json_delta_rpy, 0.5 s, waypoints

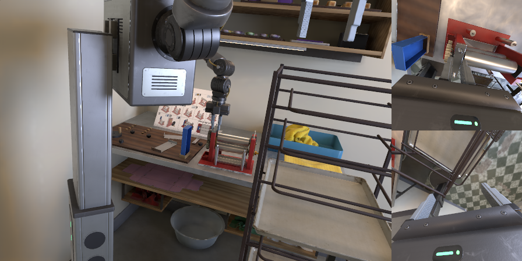R 300 -414 1450, 0 0 -100, 0 -100 0, 110. L 501 266 1002, 1 0 -100, 75 -66 0, 19. Base. Camera -226 -862 1423, 46 83 -32, 89 -45 10

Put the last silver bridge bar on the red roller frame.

{"right": {"position": {"x": 0.0, "y": 0.3, "z": 0.1}}, "left": {"position": {"x": 0.1, "y": 1.3, "z": 19.5}, "rotation": {"roll": 0.3, "pitch": 0.4, "yaw": 0.0}, "grip": 0.27}, "base": {"forward": 0.0, "left": 0.1, "turn_left": 0.0}}
